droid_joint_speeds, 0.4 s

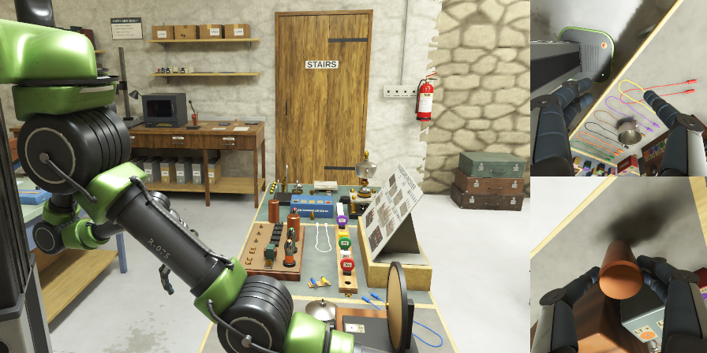R joints 36 41 43 39 -70 105, 641 -542 116, 0 0 -100, -86 -51 0, 48, tips 0 -32 144, 12 33 147, -12 33 146. L joints -43 -29 144 -27 -85 -140, 284 101 210, 0 0 -100, 100 4 0, 71, tips 0 45 146, 12 -44 146, -12 -44 147. Torso joints 729. Base. Camera 119 -887 801, 36 89 -29, 93 -38 -1

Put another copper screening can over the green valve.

[0.01, 0.04, 0.75, -0.03, -0.70, 0.38, 0.74, 0.000, 0.000, 0.000, 0.000, 0.000, -0.002, 0.000, 0.000, 0.000, 0.00, 0.00, 0.00, 0.00, 0.00, 0.00, 0.43, 0.000, 0.000, 0.000, 0.000, 0.000, 0.000, 0.000, 0.000, 0.000, 0.000, 0.000, 0.000, 0.000]
